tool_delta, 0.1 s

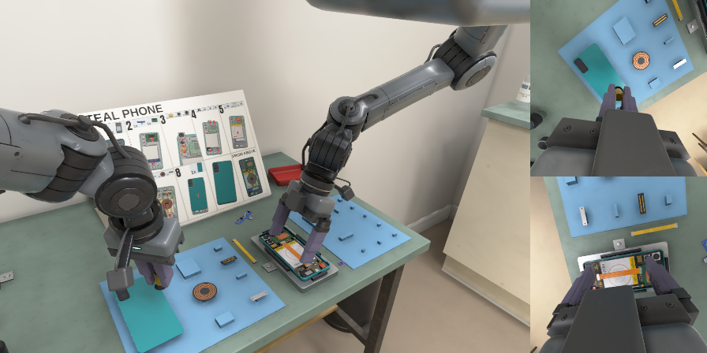R 72 473 596, -31 93 -21, -57 0 82, 94. L -154 420 437, 5 97 25, 98 0 -18, 14. Base. Camera 521, 2 47 88, 100 -4 0

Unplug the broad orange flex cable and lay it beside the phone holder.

R496496501500500500500 L500499500500500500486
